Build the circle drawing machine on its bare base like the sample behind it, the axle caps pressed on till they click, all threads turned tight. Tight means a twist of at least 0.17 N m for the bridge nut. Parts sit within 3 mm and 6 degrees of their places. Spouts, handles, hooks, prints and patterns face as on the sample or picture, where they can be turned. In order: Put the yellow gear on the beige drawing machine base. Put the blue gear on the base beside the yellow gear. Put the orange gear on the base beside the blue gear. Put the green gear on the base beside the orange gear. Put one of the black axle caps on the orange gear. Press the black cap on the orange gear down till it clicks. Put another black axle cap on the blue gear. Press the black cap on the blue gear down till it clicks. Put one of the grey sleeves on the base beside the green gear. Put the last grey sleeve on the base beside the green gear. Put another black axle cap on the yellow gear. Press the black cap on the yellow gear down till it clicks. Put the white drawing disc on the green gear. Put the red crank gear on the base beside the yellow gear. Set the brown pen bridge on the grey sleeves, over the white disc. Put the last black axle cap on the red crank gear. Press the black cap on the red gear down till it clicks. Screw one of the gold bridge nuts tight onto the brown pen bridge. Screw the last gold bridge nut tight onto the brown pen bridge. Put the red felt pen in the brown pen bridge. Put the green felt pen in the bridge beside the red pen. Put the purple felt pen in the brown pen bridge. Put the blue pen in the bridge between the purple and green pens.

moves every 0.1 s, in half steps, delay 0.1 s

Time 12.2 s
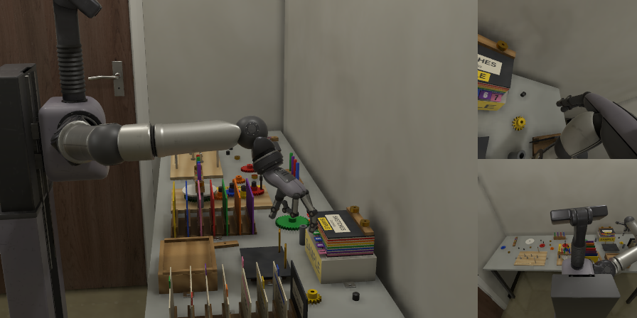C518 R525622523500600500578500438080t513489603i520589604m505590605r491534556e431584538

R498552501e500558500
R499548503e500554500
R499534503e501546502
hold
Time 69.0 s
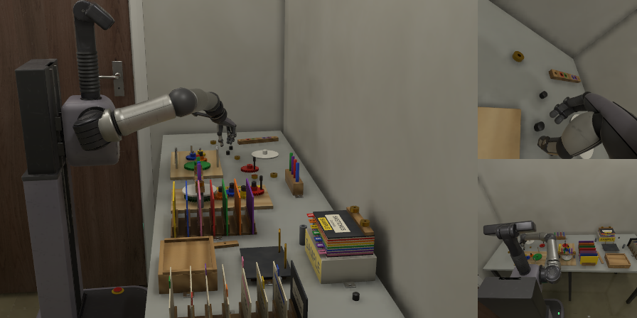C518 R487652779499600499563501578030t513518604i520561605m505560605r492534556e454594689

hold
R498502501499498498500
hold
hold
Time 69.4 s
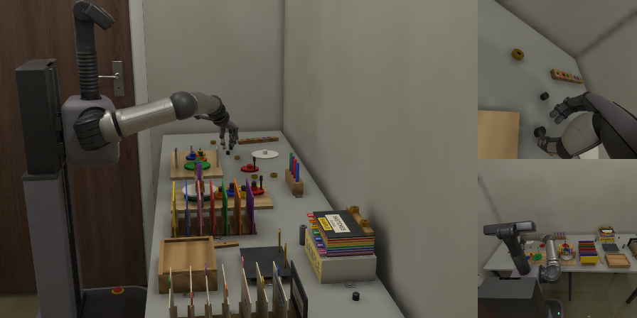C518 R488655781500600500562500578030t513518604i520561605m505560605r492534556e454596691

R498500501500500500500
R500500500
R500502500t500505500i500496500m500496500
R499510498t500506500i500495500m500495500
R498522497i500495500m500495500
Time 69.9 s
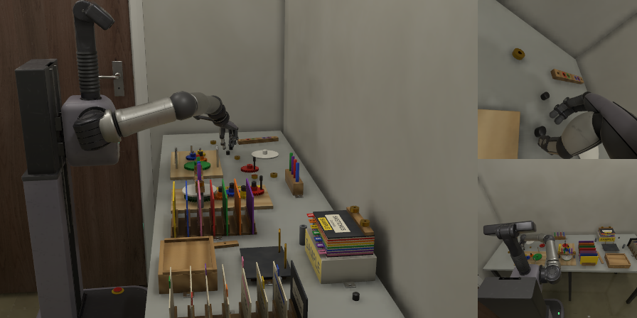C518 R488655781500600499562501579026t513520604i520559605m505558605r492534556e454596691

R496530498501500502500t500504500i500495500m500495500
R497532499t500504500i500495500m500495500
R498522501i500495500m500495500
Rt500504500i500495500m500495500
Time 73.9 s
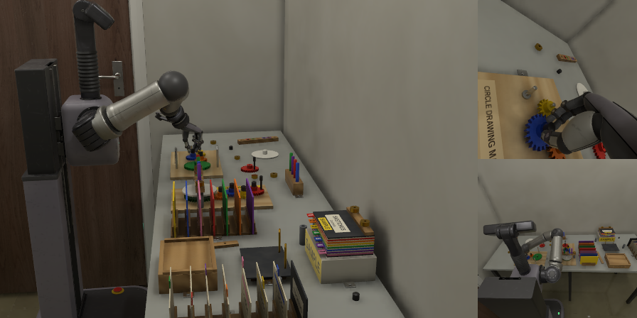C518 R456651756500600500580500560011t513526604i520550605m505550606r492536547e450577673

R500474500t500496500i500506500m500506500r500499502
R500476500t500498500m500504500r500499504
Rt499499500r500499504
Ri500501500r500499505
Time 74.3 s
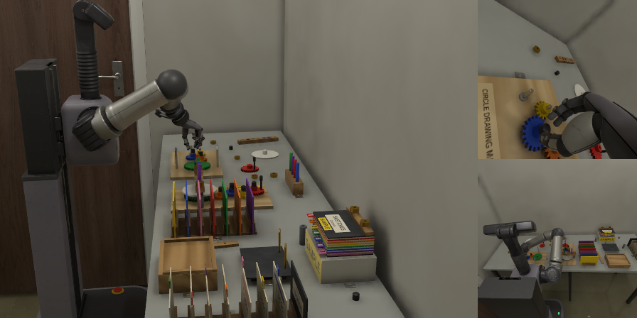C518 R456648756500600500580500560020t513523604i520556605m505556606r492535550e449576672

Rr500499504
Rr500500503
Rr500500502
Rt500505500i500495500m500494500
R498502501
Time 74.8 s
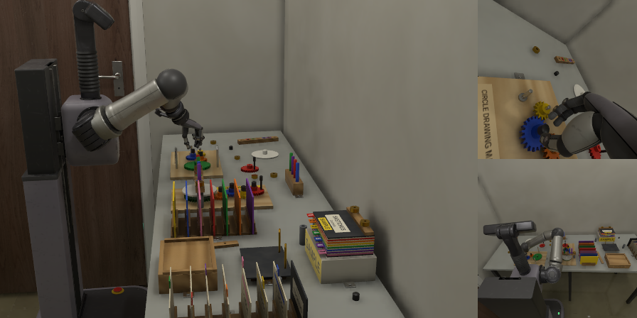C518 R456647756500600500580500560021t513523604i520556605m505556606r492534555e449576672

Ri500494500m500494500
R498504501t500504500i500494500m500495500
Rt500504500
R500504500t500504500
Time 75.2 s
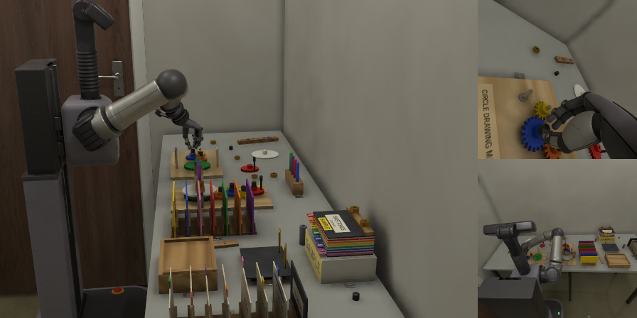C518 R456648756500600500580500560009t513528604i520550606m505549606r492534555e449576672

R500506500t500503499i499497499m500497499
R498512501t501509497i499494498m500494497r500500498
R498520501t500501500i499500500m500500499r499500500
R496526501t500498501r500500501
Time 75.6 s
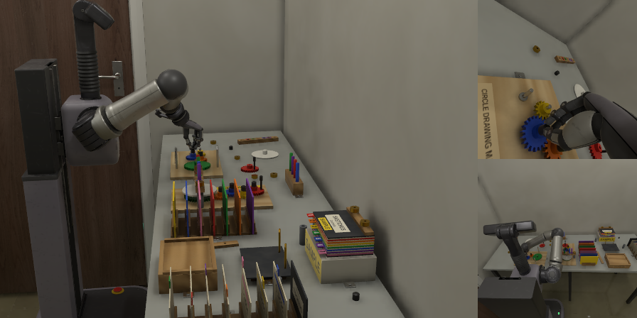C518 R456648756500600501580500560000t513533603i520545605m505546605r492534555e449576672

R497532499t500503499i500499500m500497499r500501500
R497536499r500500498
R498538501
Rr500500498
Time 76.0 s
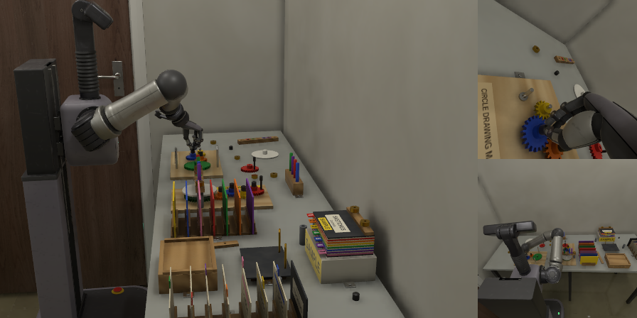C518 R456649756501600501580498559000t513534603i519544605m505546604r492534554e449577673

R498532501
R496522501
R496508501r500500499
R496494501
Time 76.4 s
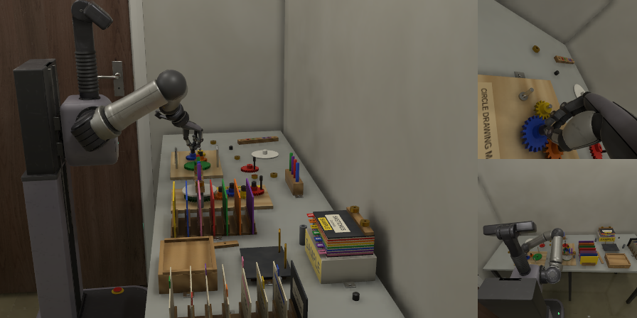C518 R456649756501600501580498559000t513533603i520544605m505546604r492534553e449577673

R496488501
R496488501
Rt500497502i500503501m500501501r500500504
hold
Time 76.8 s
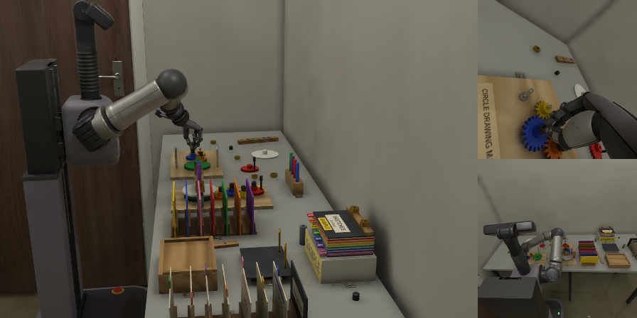C518 R456648756500600500580500560000t513535603i520544605m505544604r492534552e449576672

Ri500502500
Rr500500501
R500496500t500496500i500504500m500504500
R500484500t500488500i500512500m500512500e499500496
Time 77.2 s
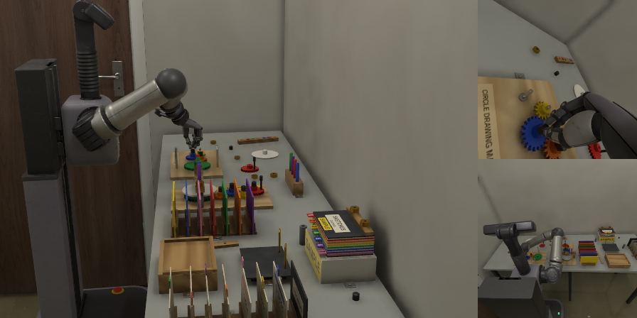C518 R456647756500600500580500560002t513532605i520546605m506547605r492534556e449575672

R500466500t500484500i500516500m500516500e495492492
R499438503e487480484
R498414501e480470480
R498396501e476466478
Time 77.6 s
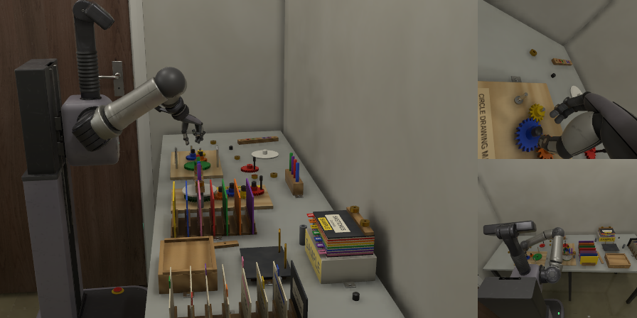C518 R456642756500600500580500559032t513517605i520562605m506562605r492534556e448574671

R497392499
R498406501
R498430501
R498458501
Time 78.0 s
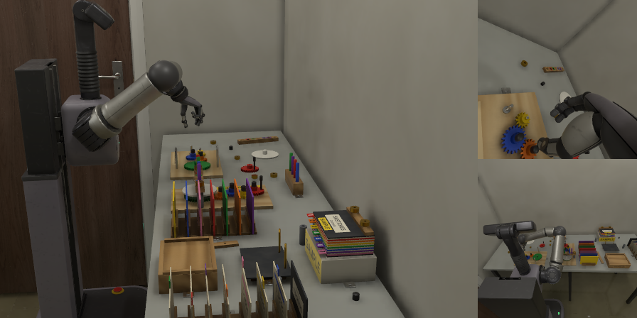C518 R456625756500600500580500560035t513516605i520563605m506563605r492534556e444569667

hold
hold
hold
hold
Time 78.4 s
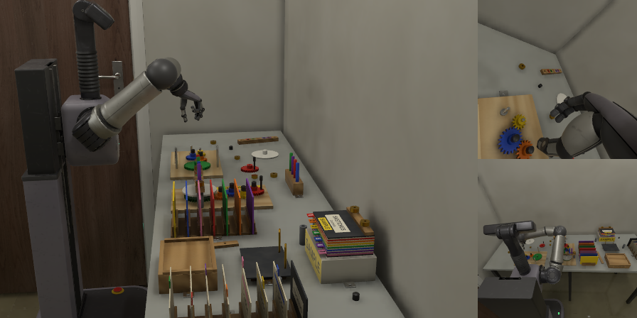C518 R456622756500600500580500560035t513516605i520563605m506563605r492534556e443567666

hold
B500497500
B500490500
B499481500
B499473501
R499498496 B499466501
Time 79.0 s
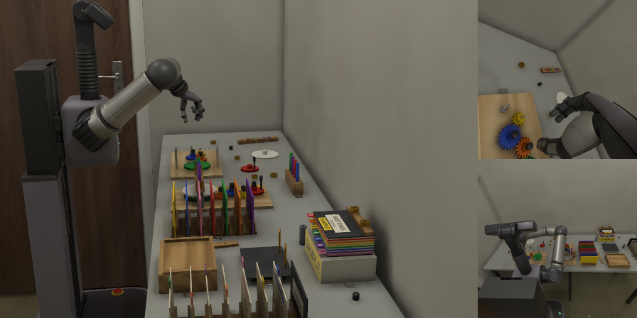C518 R456622753500600500580500560035t513516605i520563605m506563605r492534556e443567663

B499460501
B499453500
B499447501
B499442501
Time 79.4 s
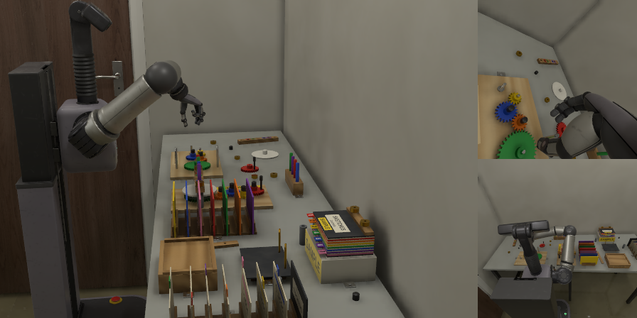C518 R458622737500600500580500560035t513516605i520563605m506563605r492534556e445567647

B498438501
B498434501
B498430501
B498428501
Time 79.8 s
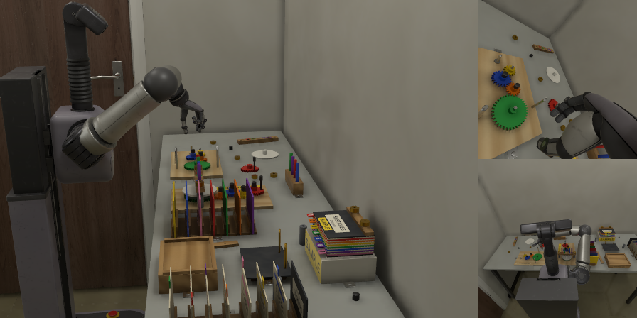C518 R460622711500600500580500560035t513516605i520563605m506563605r492534556e448567621

B498426501
B498426502
B498426502
B498427501
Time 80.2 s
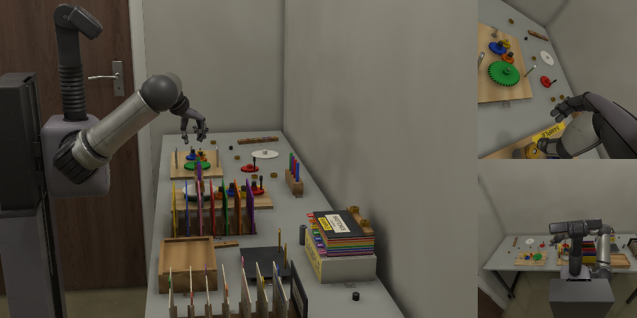C518 R463622680500600500580500560035t513516605i520563605m506563605r492534556e451567591

B498428501
B499431501
B499434501
B498438501
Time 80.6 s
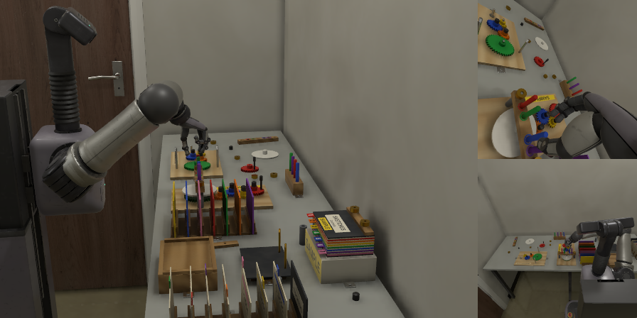C518 R466622650500600500580500561035t513516605i520563605m506563605r492534556e454567561

B498443501
B499448501
B499454501
B499461501
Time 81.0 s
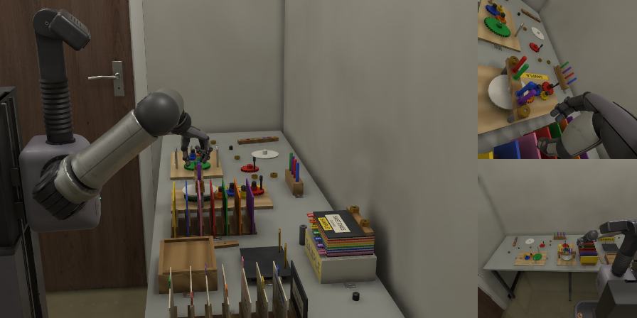C518 R468622626500600501579500561035t513516605i520563605m506563605r492534556e457567537

B499468501
B499475500
B500482500
B500490500
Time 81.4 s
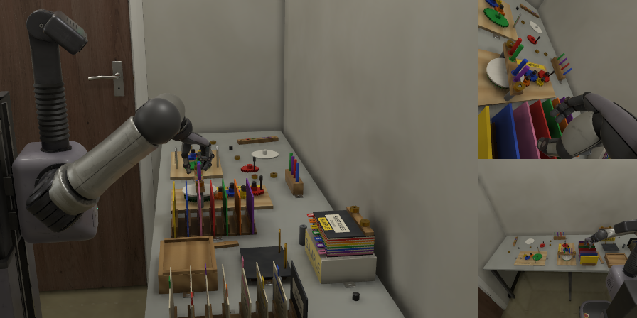C518 R470622612500600500579500561035t513516605i520563605m506563605r492534556e459567523

hold
hold
hold
hold
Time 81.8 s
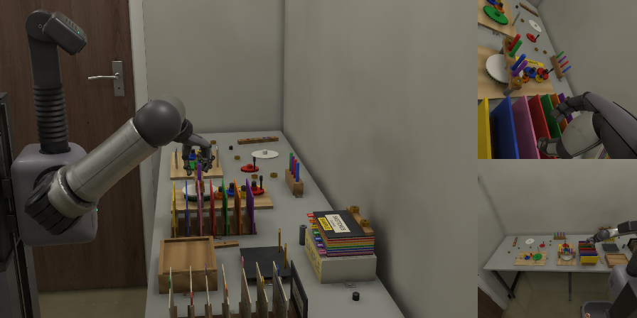C518 R470622610500600500579500561035t513516605i520563605m506563605r492534556e459567520

hold
R501484497
R506472487
R522476457500504500500
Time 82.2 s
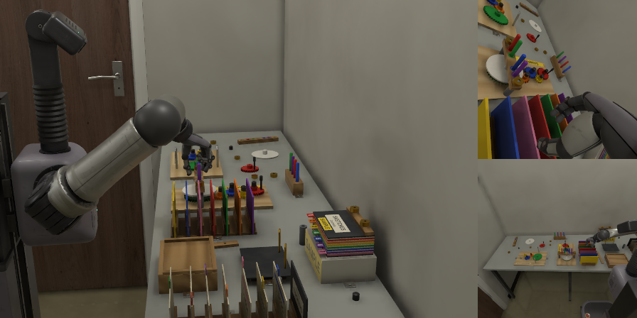C518 R470621610500600500579500561035t513516605i520563605m506563605r492534556e459567520

R538494423500508500500
R553514394500510500500
R561526381500510500500
R563532376500510500500
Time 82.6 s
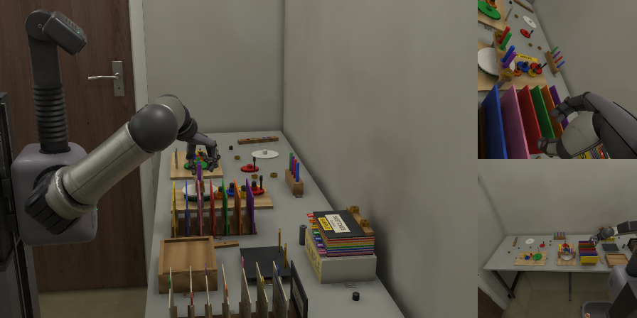C518 R475619600500600501581500559035t513516605i520563605m506563605r492534556e458569510

R563534376500510500500
R563536376498510501500
R563536376498512501500
R563536376497512499500
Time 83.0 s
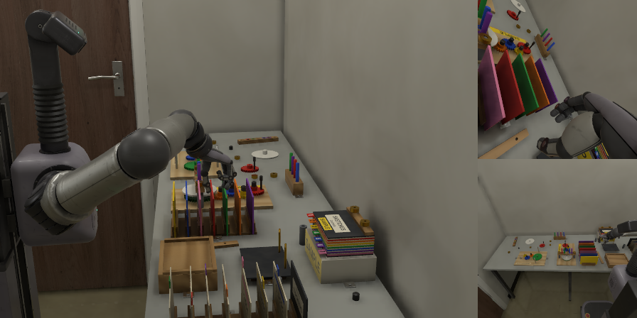C518 R486625580500600501584500554035t513516605i520563605m506563605r492534556e455576492

R563534376499512498500
R563536376499510498500
R563536376500510500500
R563536376498510501500
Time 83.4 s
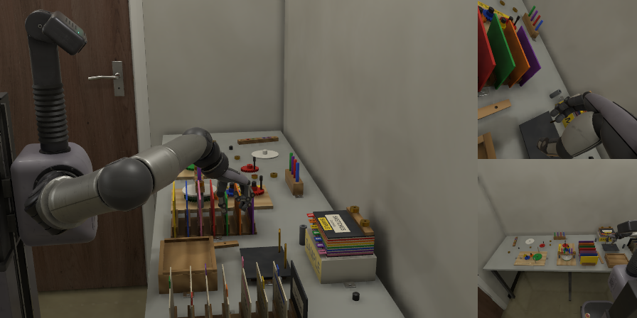C518 R496630560500600501587499549035t513516605i520563605m506563605r492534556e449585477

R563534376498512501500
R564534375497512499500
R564536375499512498500
R562538379499510498500
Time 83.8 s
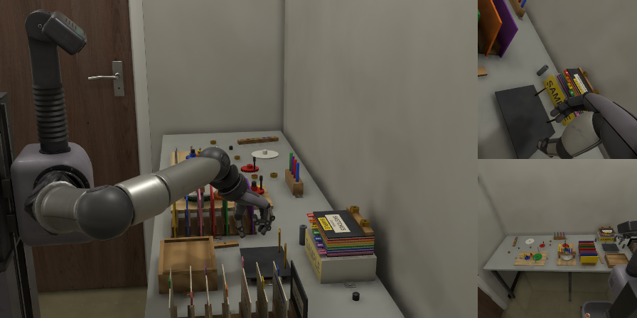C518 R506636540500600501590500543035t513516605i520563605m506563605r492534556e442593468

R557540386500510500500
R543542415
R527540447
R513528475
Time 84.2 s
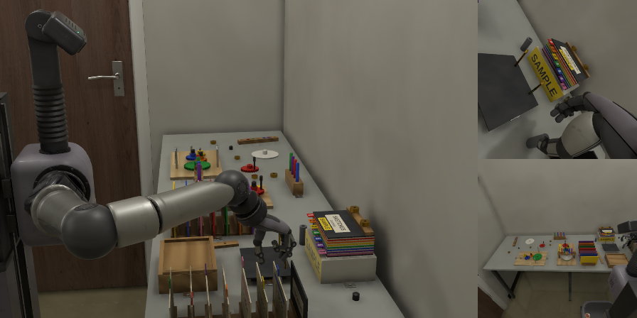C518 R516643521500600501592500539035t513516605i520563605m506563605r492534556e437599464

hold
R501504497
hold
hold
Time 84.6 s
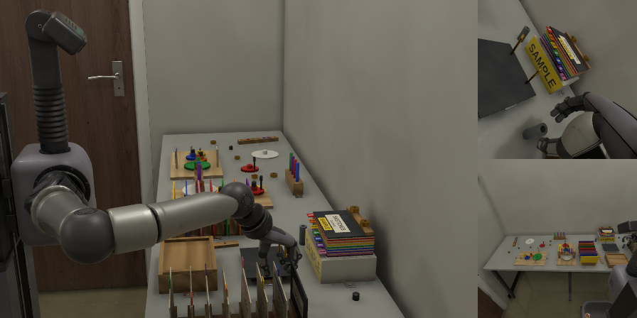C518 R518646518500600501592500538035t513516605i520563605m506563605r492534556e437600463

hold
R498512504499502498500t500506500i500495500m500495500e503508501
R499524506e502512499
R499534506497504499500t500506500i500495500m500495500
R499536506t500505500i500495500m500494500
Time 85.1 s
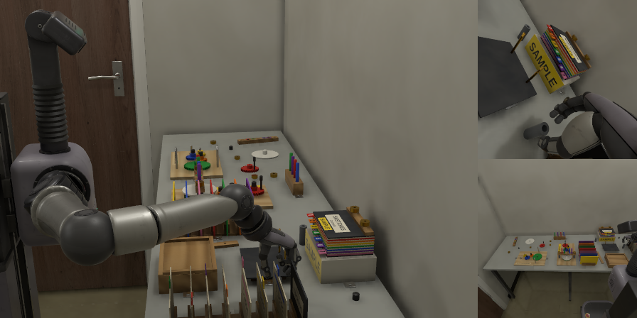C518 R517648518500600500593500537027t513520605i520559605m506560605r492534556e437601463

R498526504t500505500i500495500m500495500
R498514504500500500500t500504500i500495500m500494500
R498504501t500505500i500495500m500494500
Rt500501500i500495500m500494500
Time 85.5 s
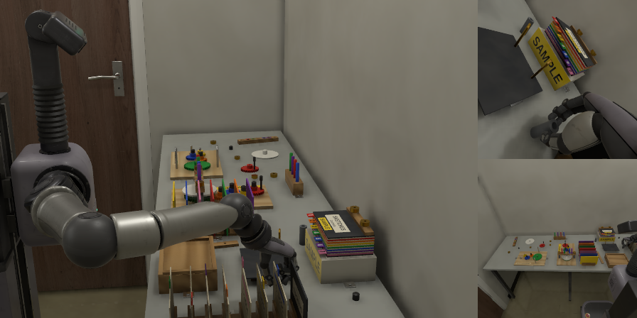C518 R517653519500600499593500536016t513525605i520554605m506554606r492534556e437602463

Rt500503499i500499500m500499499
Rt500508498i500498499m500498498r500500499
R499492503t501512496i499497498m499497497r500500497
R499478503t501511497m499496498
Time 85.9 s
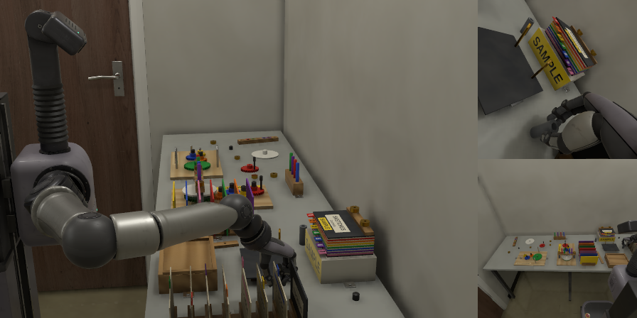C518 R517653518500600500593500536014t513525605i520552606m506552605r492534555e437602463

R499452503i499495498m500494498
R498426501i499494499r500500498
R498404501r500500498
R499392503
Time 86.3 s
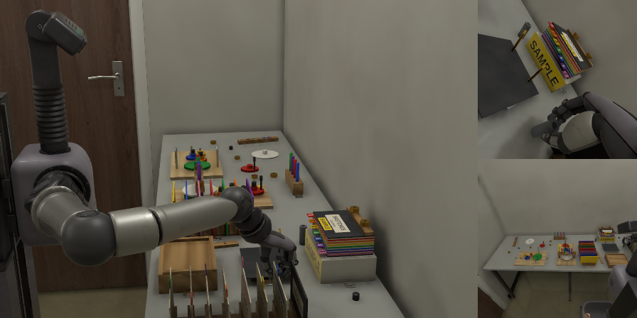C518 R517647518500600500593500536012t513527604i520552605m506551605r492534552e437601463

R499386503m499495498r500500498
R501386502
R498398501
R498418501r500501498
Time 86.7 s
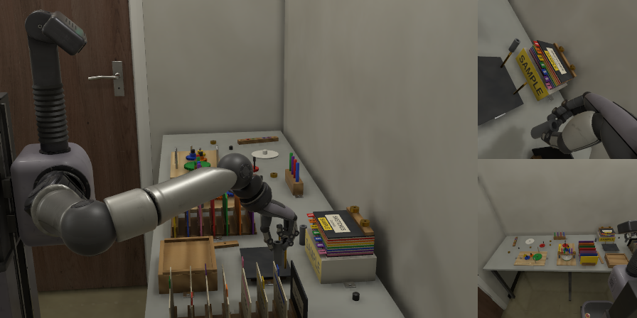C518 R518630518500600500593500536012t513527604i520552606m505551605r492534550e437596464

R498444501
R499468503
hold
Rr500501499
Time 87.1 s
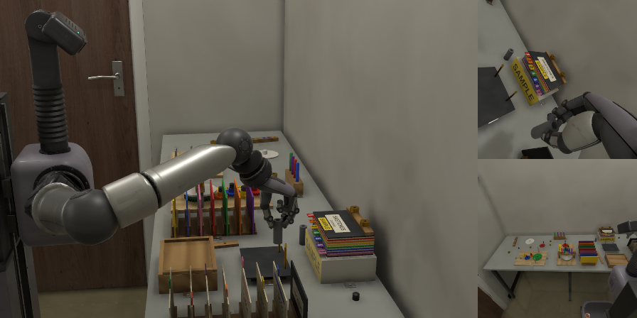C518 R517619518500600500593500536012t513527604i520552606m505551605r492535548e438593466

hold
hold
B500502500
B500509500
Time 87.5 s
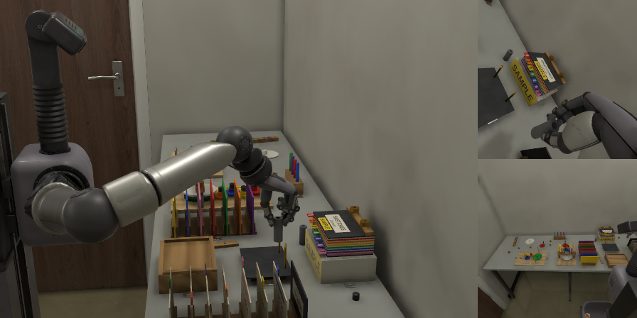C518 R518619518500600500593500536012t513527604i520552606m505551605r492536547e438592466

B501520500
B501531500
B502540500
B502548500
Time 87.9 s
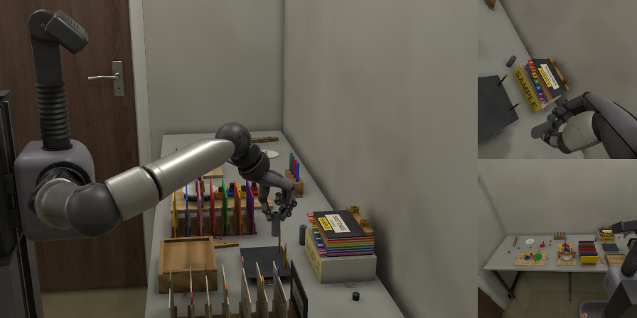C518 R517619528500600500593500536012t513527604i520552606m505551605r492536547e437592473

B502556500
B502562500
B502566500
B502569500
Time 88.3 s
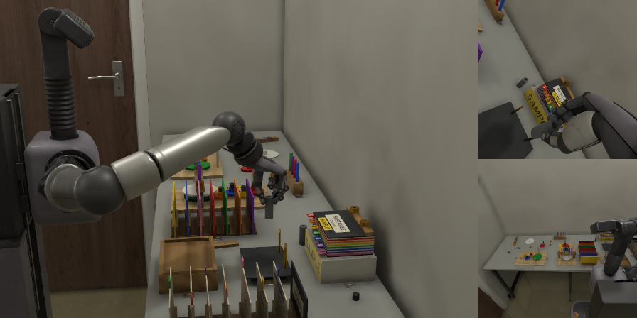C518 R514619552500600500593500536012t513527604i520552606m505551605r492536547e435592496

B503571500
B503570500
B503568500
B502565500
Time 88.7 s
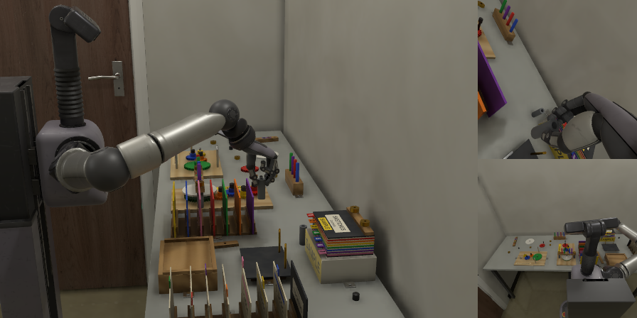C518 R511619581500600500593500536012t513527604i520552606m505551605r492536547e432592525

B502560500
Rt499509497i499494498m500496499 B502554500
B502546500
B501537500
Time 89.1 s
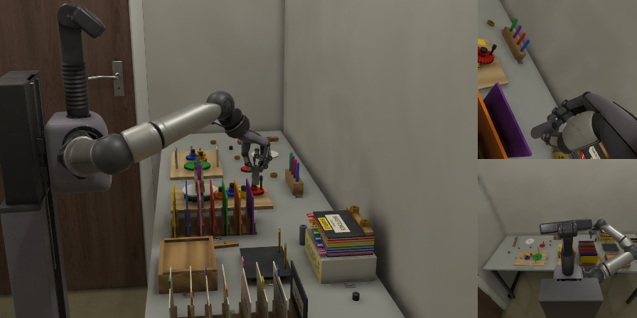C518 R509619606500600500593500536012t512527604i520552605m505551606r492536547e429592550

B501528500
B501518500
Rt502510498
hold
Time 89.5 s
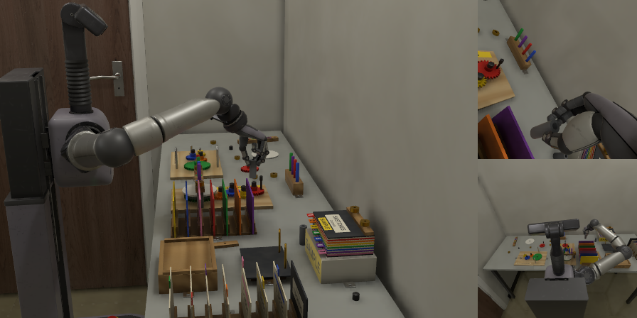C518 R508619617500600499593500536012t511527604i520551605m505551606r492536547e428592563

hold
hold
Rt501507498i499496499m501497499
hold
